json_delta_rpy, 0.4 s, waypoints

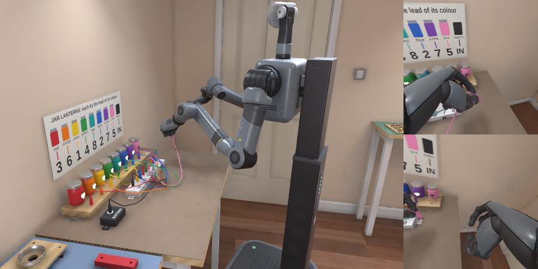R 531 -51 205, -2 30 -95, 98 -18 -8, 8, tips 17 29 108, 25 63 109, 6 44 75, -13 40 67. L 553 129 161, 21 -52 -83, -91 -42 3, 0, tips 24 -40 123, 25 -59 123, 6 -35 75, -12 -33 68. Base. Camera -283 1255 617, 48 -82 -31, -86 -50 1

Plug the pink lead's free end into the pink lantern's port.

{"right": {"position": {"x": 28.3, "y": -48.9, "z": 31.0}, "rotation": {"roll": -14.2, "pitch": -1.0, "yaw": 6.3}, "thumb": {"thumb_x": 0.1, "thumb_y": 0.1, "thumb_z": 0.0}, "index": {"index_x": -0.4, "index_y": -0.2, "index_z": -0.5}, "middle": {"middle_x": 0.0, "middle_y": 0.3, "middle_z": -0.2}, "ring": {"ring_x": 0.0, "ring_y": 0.0, "ring_z": 0.1}}, "left": {"position": {"x": 44.2, "y": 9.4, "z": 4.2}, "rotation": {"roll": 8.4, "pitch": 5.6, "yaw": 14.5}, "thumb": {"thumb_x": 0.7, "thumb_y": -6.0, "thumb_z": -1.9}, "index": {"index_x": -1.0, "index_y": 5.7, "index_z": -2.0}, "middle": {"middle_x": 0.0, "middle_y": -0.1, "middle_z": 0.0}, "ring": {"ring_x": -0.3, "ring_y": 0.0, "ring_z": 0.1}}}
